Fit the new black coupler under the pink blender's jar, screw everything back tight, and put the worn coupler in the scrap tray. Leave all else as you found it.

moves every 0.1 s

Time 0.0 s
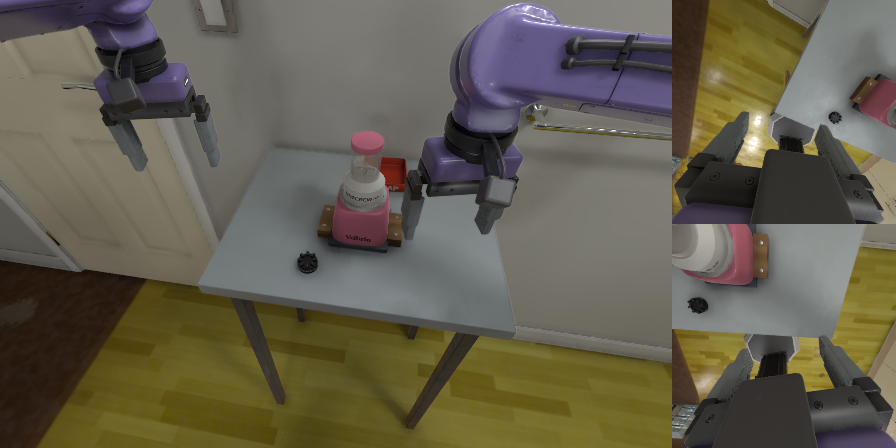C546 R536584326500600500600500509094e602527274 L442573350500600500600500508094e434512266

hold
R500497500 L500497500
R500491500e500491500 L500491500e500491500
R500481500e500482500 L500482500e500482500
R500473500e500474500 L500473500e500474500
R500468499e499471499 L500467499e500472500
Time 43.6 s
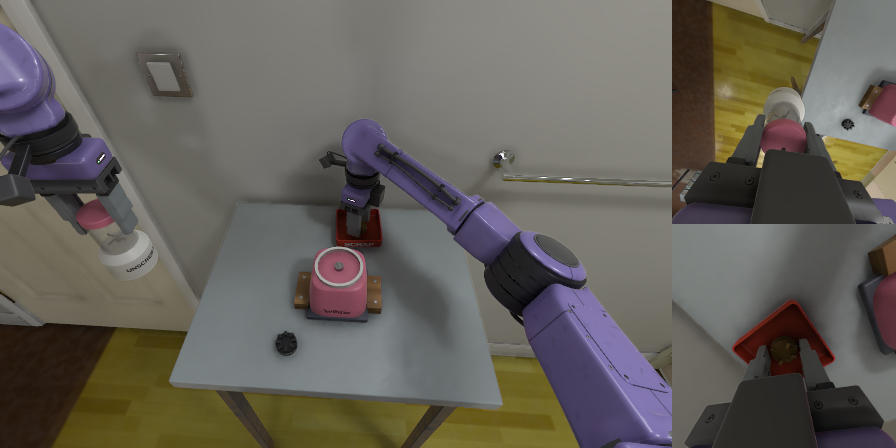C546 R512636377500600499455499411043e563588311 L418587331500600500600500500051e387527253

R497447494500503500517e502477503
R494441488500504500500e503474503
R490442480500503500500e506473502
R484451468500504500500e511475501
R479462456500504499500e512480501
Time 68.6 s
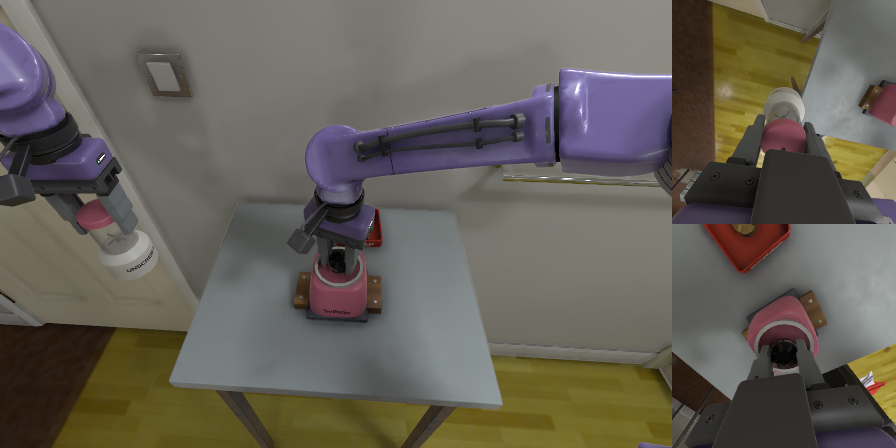C546 R501615335500600500587499450035e566528295 L418587331500600500600500500051e387527253

R500499500500571500500
R500499500500571500500e475480480
R500499500501559500500
R500499500501537500500
hold
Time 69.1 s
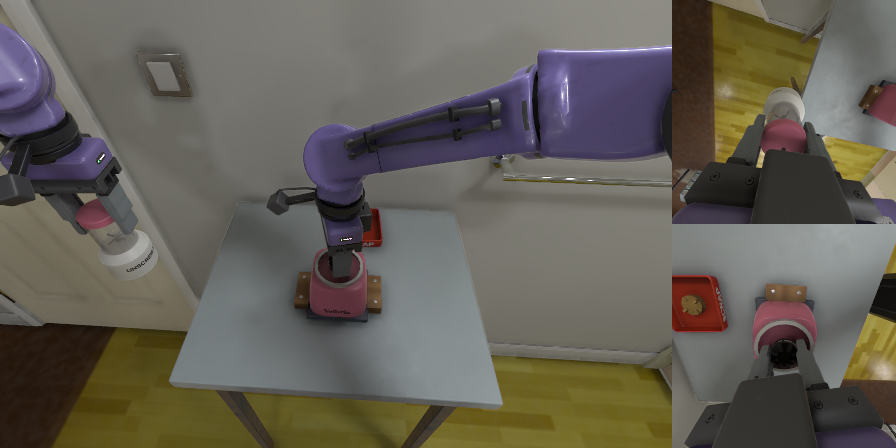C546 R501615335500600500513500401035e556520287 L418587331500600500600500500051e387527253

hold
hold
hold
hold
hold
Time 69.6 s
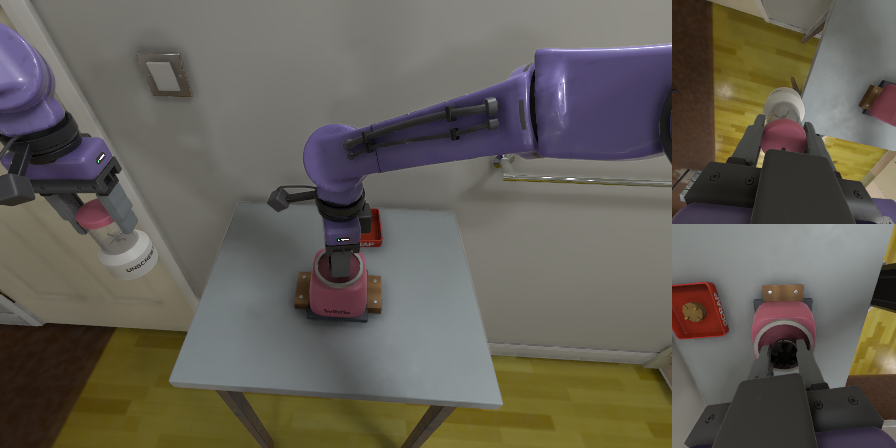C546 R501615335500600500510500400035e556520287 L418587331500600500600500500051e387527253

R500498500
hold
hold
R500498500500477500511e512506508
R500498500500453500500
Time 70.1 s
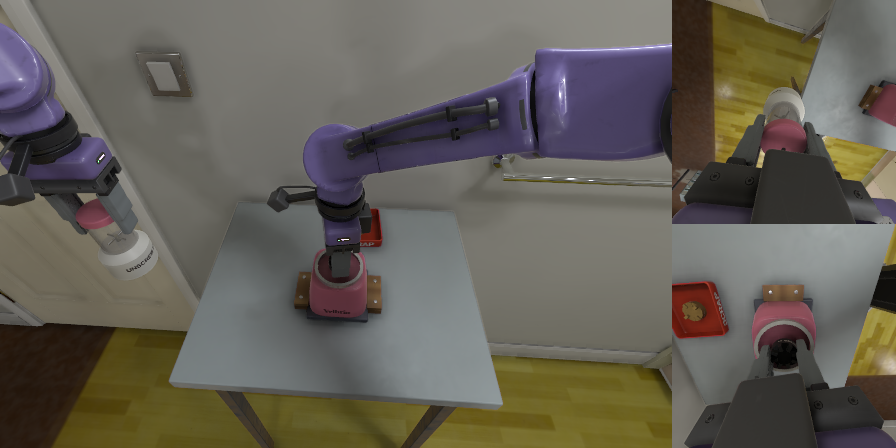C546 R501615335500600500515499401037e557520287 L418587331500600500600500500051e387527253

R500498500500435500500e527518519
R501500500500430500500
R501500500500429500500e526523519
R500500500500429500500
R500500500500429500500e522526517
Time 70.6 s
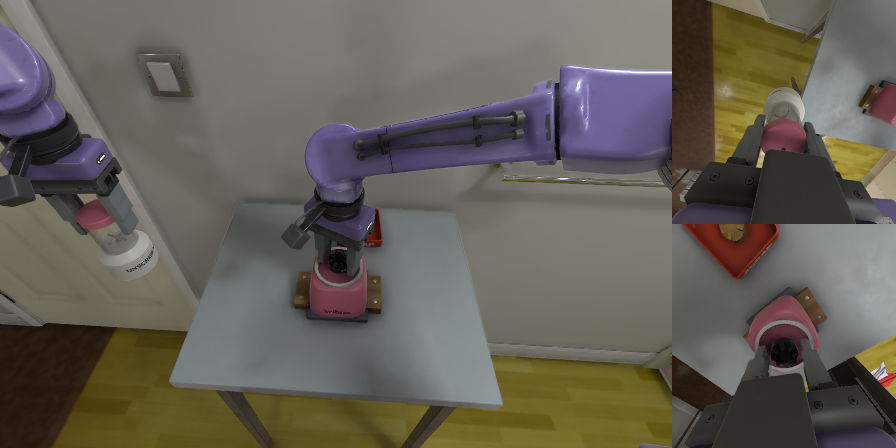C546 R501615335500600500591500459046e567529295 L418587331500600500600500500051e387527253

R500500500500429500500
R501500500500430500500e518527515
R501500500500429500500
R500500500500429500500e514527513
R500500500500429500500
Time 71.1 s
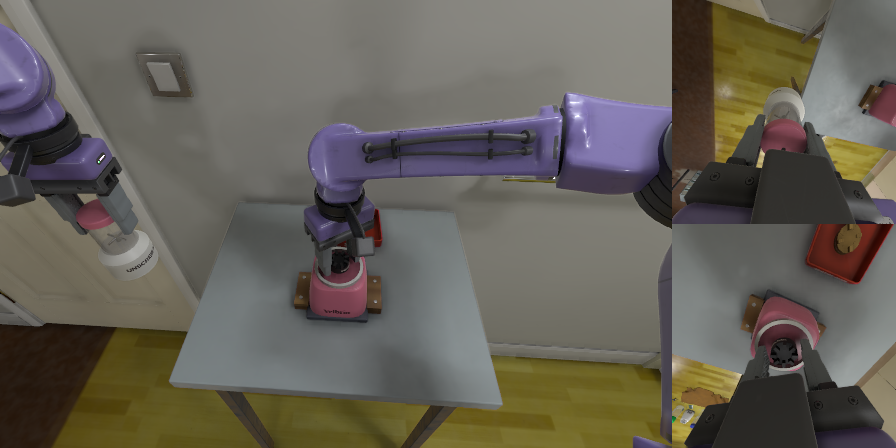C546 R501615335500600500581500558046e575540301 L418587331500600500600500500051e387527253

R500500500500429500500e511528511
R500500500500429500500
R500501499500429500500e508527509
R500500500500430500500
R500500499500429500500e505527508
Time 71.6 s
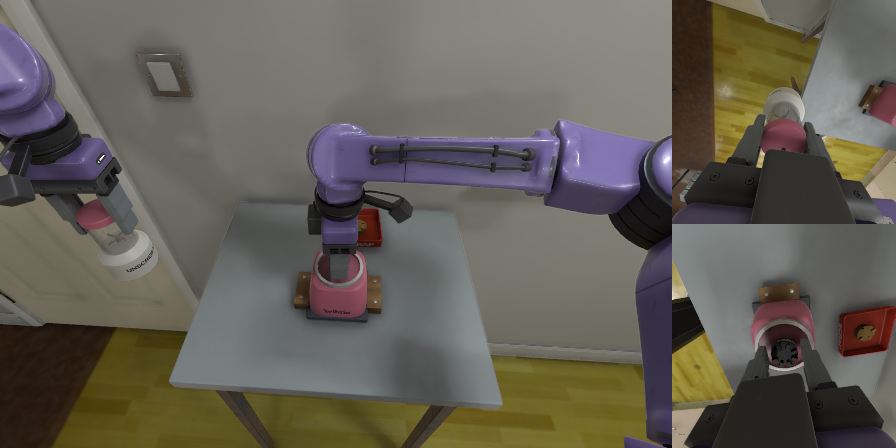C546 R500615335500600500490500600046e579551305 L418587331500600500600500500051e387527253

R500500500500429500500
R500500500500429500500e504526506
R501501500500429500500
R500500500500429500500e501526505
R500500500500429500500
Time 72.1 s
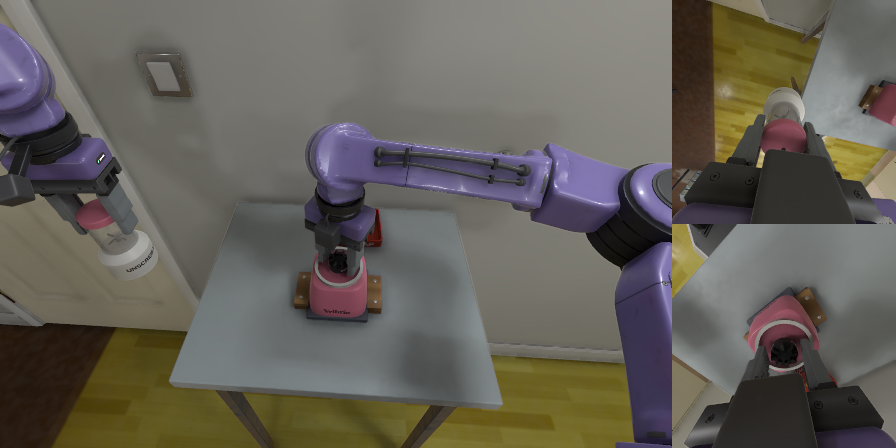C546 R501615335500600500409500541046e580561308 L418587331500600500600500500051e387527253

R500500500500429500500e500527504
R500500500500429500500
R500500499500429500500e498528503
R500500499500429500500
R500500499500429500500e495526502
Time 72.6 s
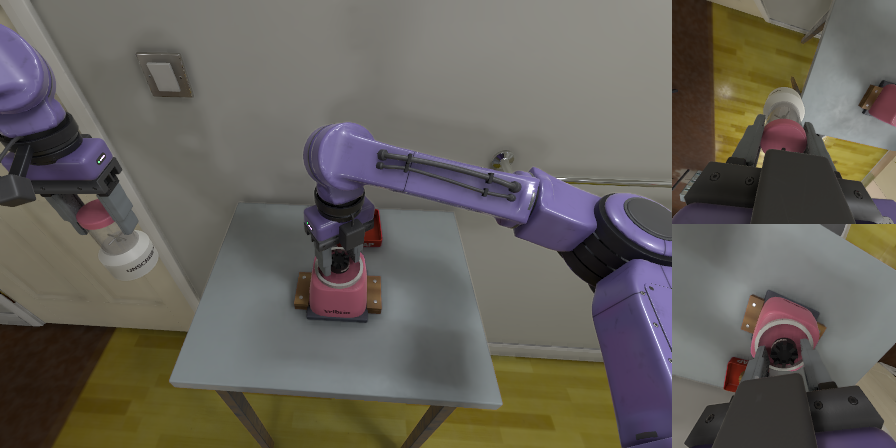C546 R500615335500600500419500442046e579573309 L418587331500600500600500500051e387527253

R500500500500429500500
R500500500500429500500e495528500
R500500500500433500500
R500501500500452500500
hold
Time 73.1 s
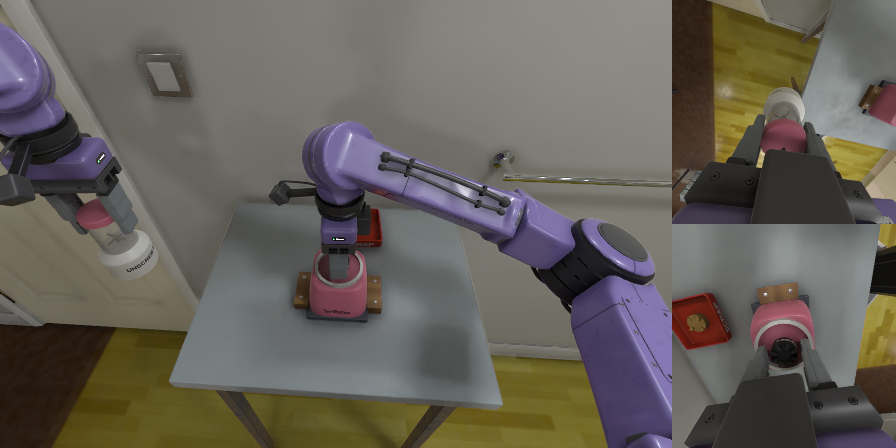C546 R500615335500600500503500400046e577583310 L418587331500600500600500500051e387527253

hold
hold
hold
hold
hold
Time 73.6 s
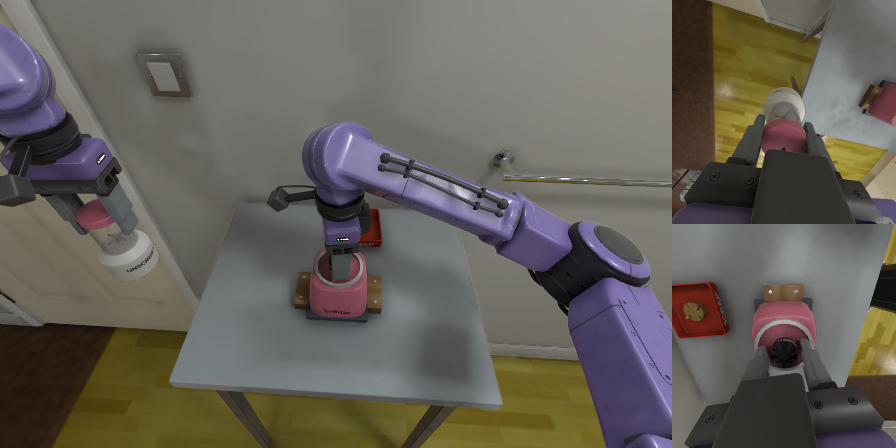C546 R500615335500600500510500401046e577583310 L418587331500600500600500500051e387527253

R501500500
hold
hold
hold
R500500499500523500481
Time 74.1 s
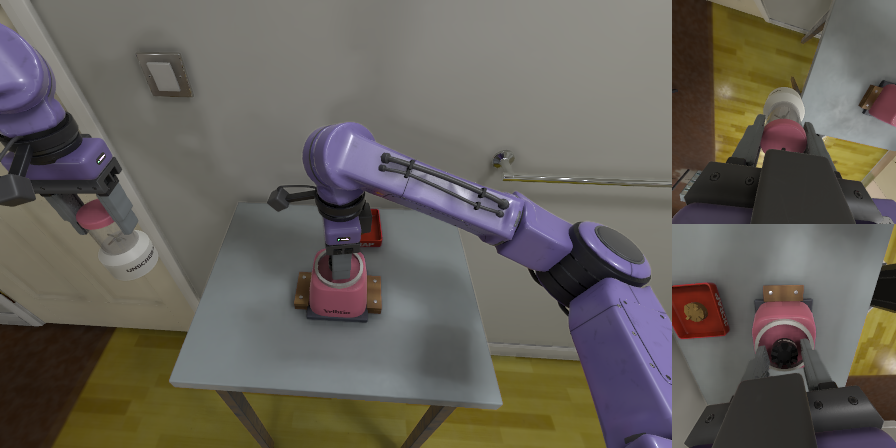C546 R501615335500600500510500400046e577583310 L418587331500600500600500500051e387527253

R500500500500546500500e505486500
R500500500500563500500
R500500500500568500500
R500500500500570500500e505474499
R500500500500570500500
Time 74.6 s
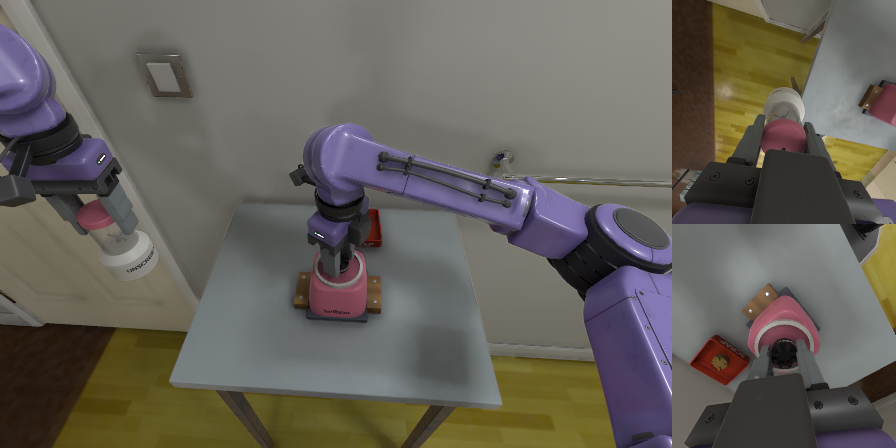C546 R500615335500600500434500425035e579575310 L418587331500600500600500500051e387527253

R500500500500570500500e503476498
R500500500500570500500e501476498
R500500500500570500500
R500500500500570500500e500477497
R500500500500570499500
